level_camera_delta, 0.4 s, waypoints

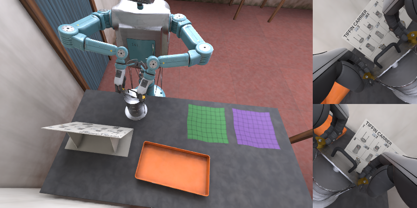R -200 733 549, 2 100 -2, -33 -1 -94, 16, tips 9 32 123, 21 59 124, 5 66 126. L -73 733 493, -2 100 1, 44 -1 90, 17, tips 16 -31 124, 21 -62 125, 4 -63 125. Base. Camera 965, 1 86 51, 100 -2 0

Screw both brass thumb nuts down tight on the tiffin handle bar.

R500490500502496503505t501497500i500503500m500503500 L500490500499498498505t500503500i500497500m500497500 B500500500
